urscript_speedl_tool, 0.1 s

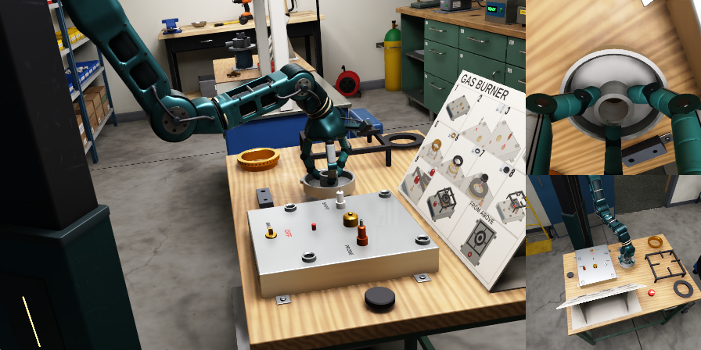R 103 463 1109, 1 100 1, -84 1 -55, 34, tips 0 -24 152, 22 13 151, -22 13 151. Base. Camera 523, -4 37 93, 99 11 0

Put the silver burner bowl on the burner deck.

speedl(in_tool([0.139, 0.062, -0.182, -0.03, 0.03, -0.67]), a=5)
rq_move(223)
set_thumb([0.000, 0.000, 0.000])
set_index([0.000, 0.000, 0.000])
set_middle([0.000, 0.000, 0.000])
set_base([0.000, 0.000, 0.00])
